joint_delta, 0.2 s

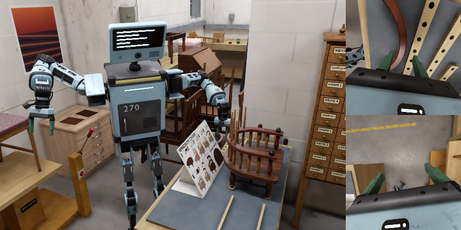R joints 51 133 -46 132 -78 59 47, 245 -538 1154, 29 -19 -94, -56 -83 -1, 110. L joints 106 132 -127 120 -111 65 131, 82 573 864, 0 0 -100, 69 72 0, 50. Torso joints 509. Base. Camera 1633 -269 1755, -88 27 -39, 31 95 -2

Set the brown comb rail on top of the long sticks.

R500500501500500500501500 L505494482494491489506500 B500500500
